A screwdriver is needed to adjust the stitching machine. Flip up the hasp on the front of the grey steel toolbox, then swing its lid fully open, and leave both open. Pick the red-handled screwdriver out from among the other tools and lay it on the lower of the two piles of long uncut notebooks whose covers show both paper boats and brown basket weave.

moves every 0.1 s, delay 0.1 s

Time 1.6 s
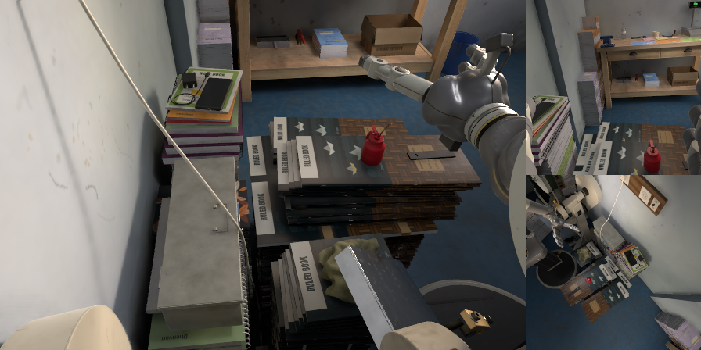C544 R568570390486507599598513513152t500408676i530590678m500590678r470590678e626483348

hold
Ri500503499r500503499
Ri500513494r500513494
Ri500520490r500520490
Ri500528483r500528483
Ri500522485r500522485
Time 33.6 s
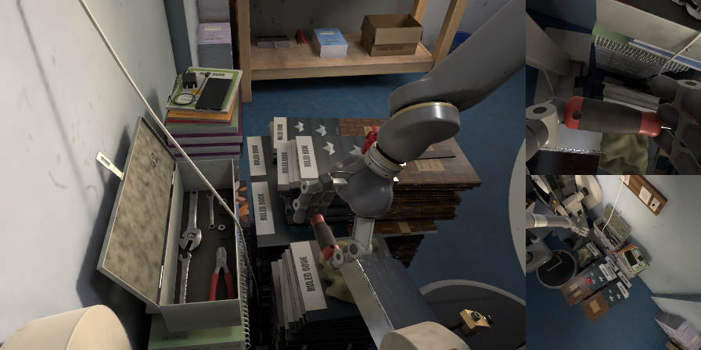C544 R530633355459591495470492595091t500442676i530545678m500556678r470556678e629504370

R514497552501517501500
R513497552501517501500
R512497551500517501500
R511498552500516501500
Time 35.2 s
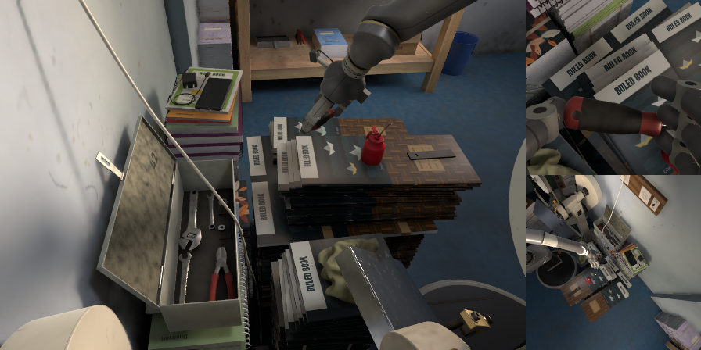C544 R538632447471590532561492579091t500442676i530545678m500556678r470556678e626509385

R508509552500514500500
R511512551500513500500
R513514550500513500500
R516516548499512500500e493520526
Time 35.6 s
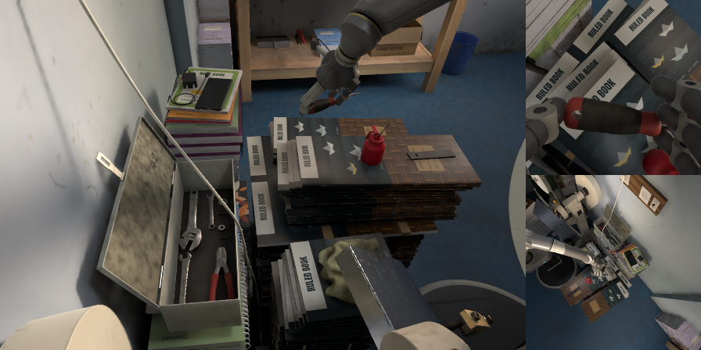C544 R542637473479591537578492563091t500442676i530545678m500556678r470556678e619517394

R518517547499512500500e495521527
R521518546499511500500
R522519544499511499500
R522520544499511499500
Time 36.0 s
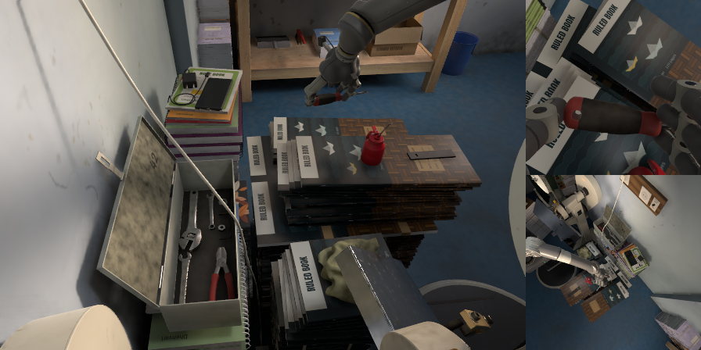C544 R551645494487592538588493548091t500442676i530545678m500556678r470556678e616527405

R522520544499510500500
R522521544499510500500
R522523543499510499500
R521528539499510499500
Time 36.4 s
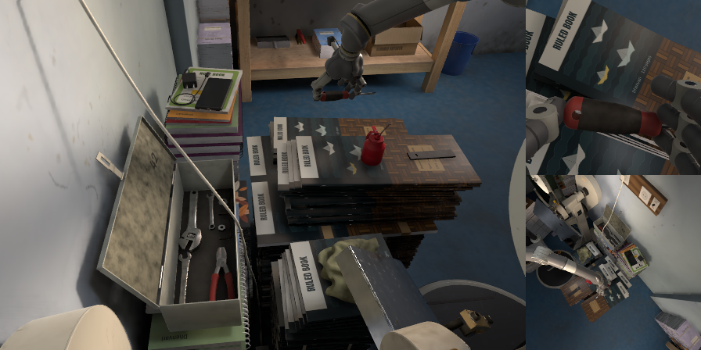C544 R560654511493593537594493535091t500442676i530545678m500556678r470556678e615539417

R519532535499509500500
R517535528499507500500
R515539522499505500500
R511542514499503500500
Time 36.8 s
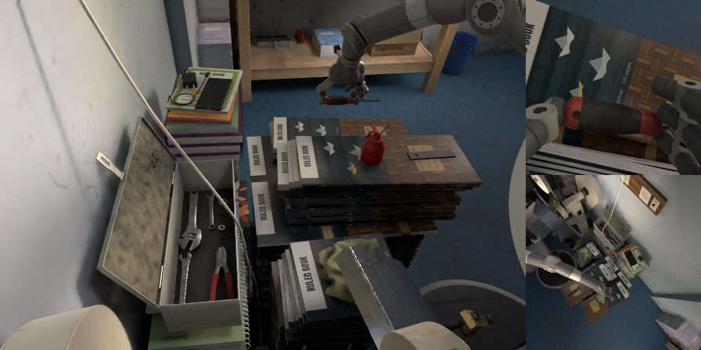C544 R568668527499594535597493522091t500442676i530545678m500556678r470556678e615557429

R509545509
R506546504500501500500
R506546501
R505544500500500500500
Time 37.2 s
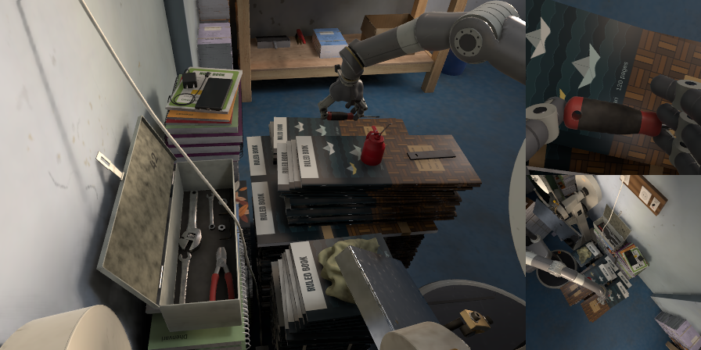C544 R573690531501595533598493518091t500442676i530545678m500556678r470556678e615573434

R504540500
R503530500
R502520500500500500500
R501509500
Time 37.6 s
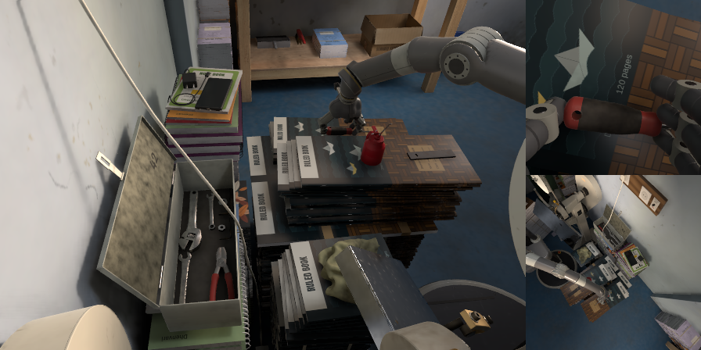C544 R575706532501595532598493518091t500442676i530545678m500556678r470556678e616587436

hold
hold
hold
hold
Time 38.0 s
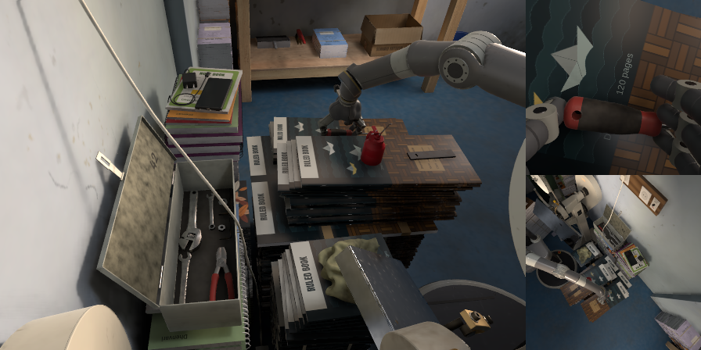C544 R575708532501595532598493518091t500442676i530545678m500556678r470556678e616590437

R500502500
R500504500
R501505500
R500504500
R500505499
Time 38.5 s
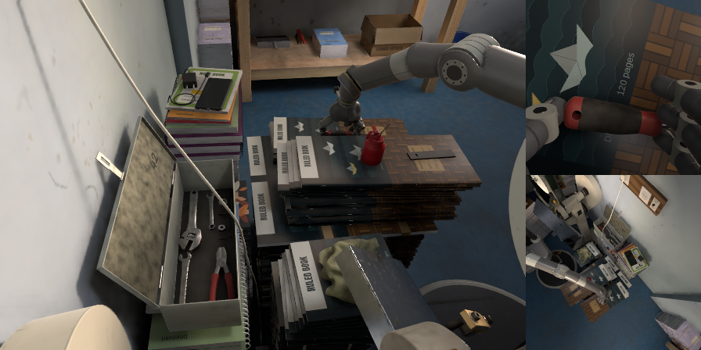C544 R575709532501595532598493518091t500442676i530545678m500556678r470556678e616591437

R500505499
R500505500
R500499500
hold
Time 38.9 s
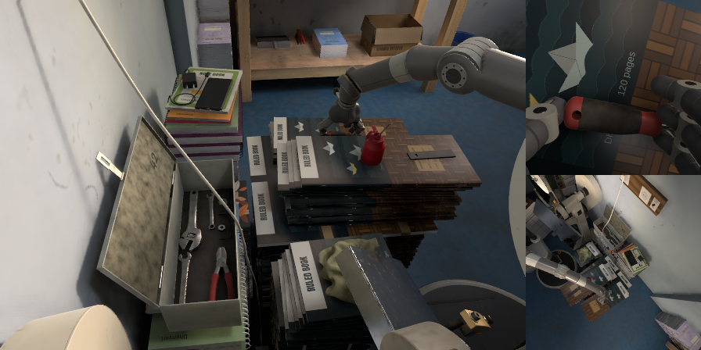C544 R575711532502595532598492518091t500442676i530545678m500556678r470556678e616593437

R500500500
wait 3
Rt500507500m500495500r500495500
Rt500501500m500499500r500499500
Rt500498500i500502500m500501500r500502500
Rt500497500i500503500m500503500r500503500
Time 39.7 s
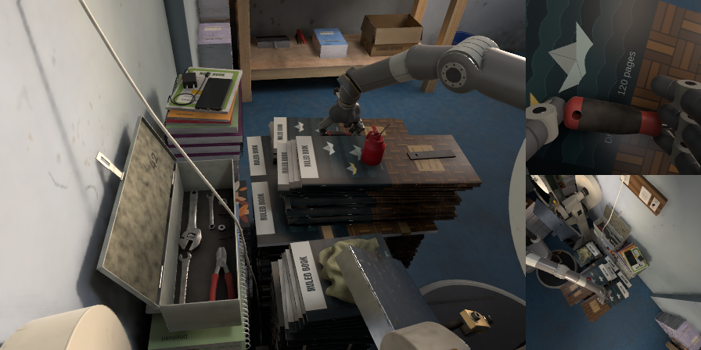C544 R575710531501595532598493518093t500441676i530545678m500557678r470557678e616592437

Rt500496500i500505500m500504500r500504500
Rt500492500i500512500m500508500r500508500
Rt500491500i500519500m500511500r500512500
Rt500494500m500506500r500506500
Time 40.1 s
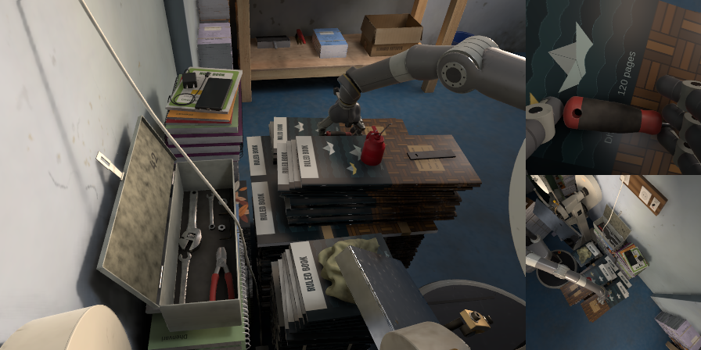C544 R575710531501595532598493518104t500435676i530553678m500563678r470563678e616592437

Ri500510500m500502500
Rm500499500r500499500
hold
hold
R500495500
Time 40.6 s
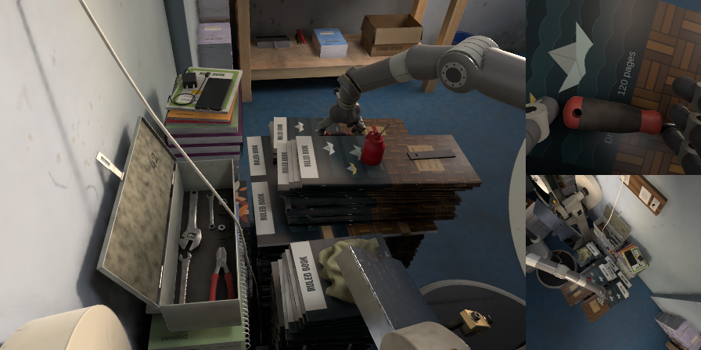C544 R575710531501595532598493518112t500432676i530566678m500567678r470567678e616592437

R500486500
R500478499
R501473498
R500469496
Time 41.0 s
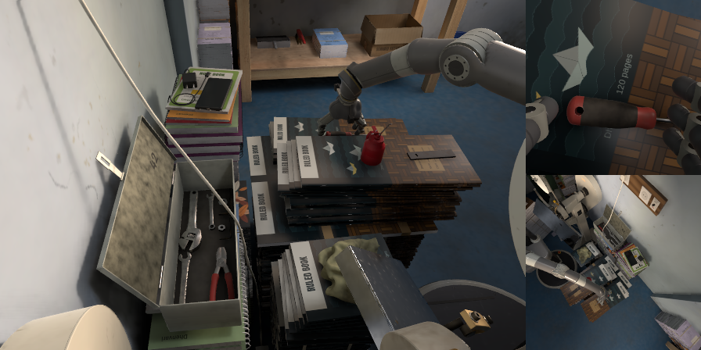C544 R575705531501595532598493518112t500431676i530566678m500567678r470567678e615587436

R500466493
R500463490
R500458487499500500500
R500454486
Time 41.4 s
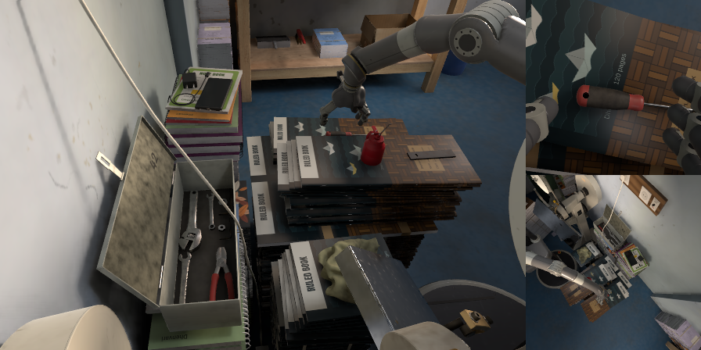C544 R575692529501595533598493518112t500431676i530566678m500567678r470567678e615571433

R500453485
R499457486
R500462488
R500471491
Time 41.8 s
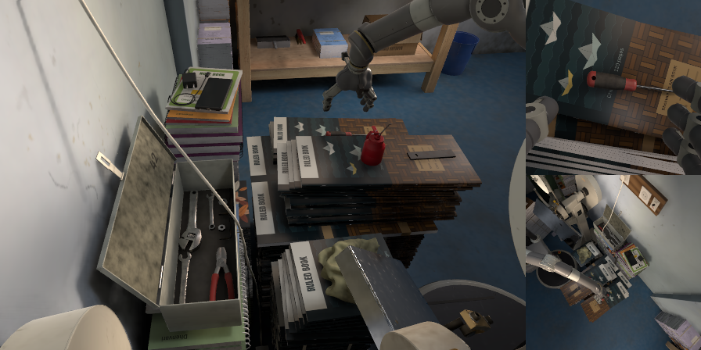C544 R575672523500595532598494518112t500431676i530566678m500567678r470567678e616552427

R500480494
R500489497
hold
hold
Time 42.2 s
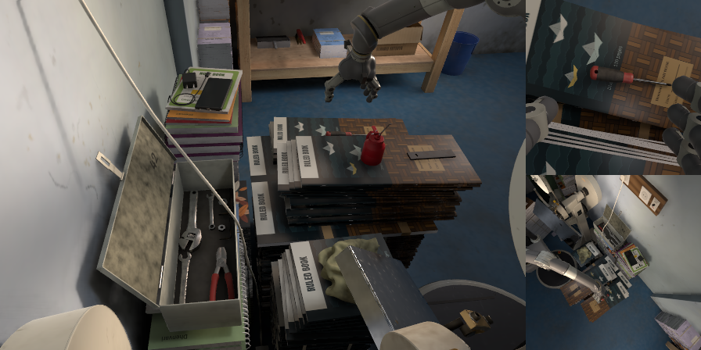C544 R575660519501595532598493518112t500431676i530566678m500567678r470567678e617545423

hold
hold
hold
hold
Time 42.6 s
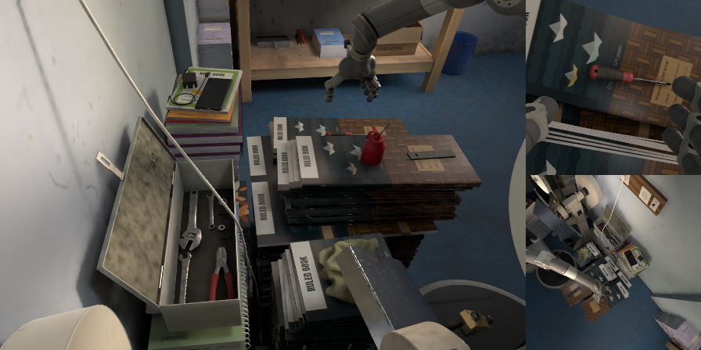C544 R575660519501595532598493518112t500431676i530566678m500567678r470567678e616545423

hold
hold
hold
hold
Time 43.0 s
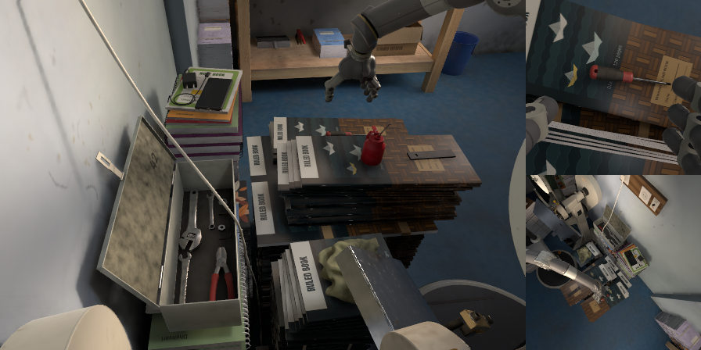C544 R575660519501595532598493518112t500431676i530566678m500567678r470567678e616545423

hold
hold
hold
hold
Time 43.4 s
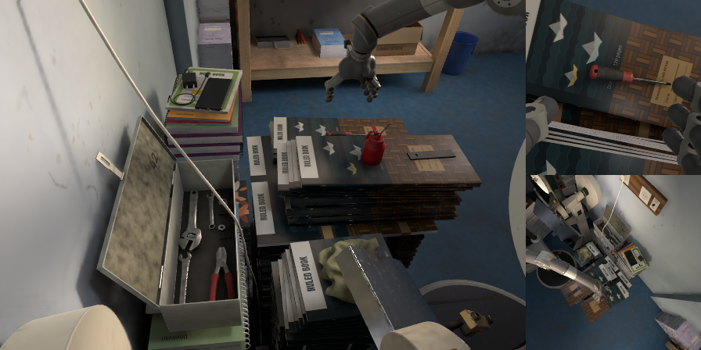C544 R575661519501595532598493518112t500431676i530566678m500567678r470567678e616545423

done
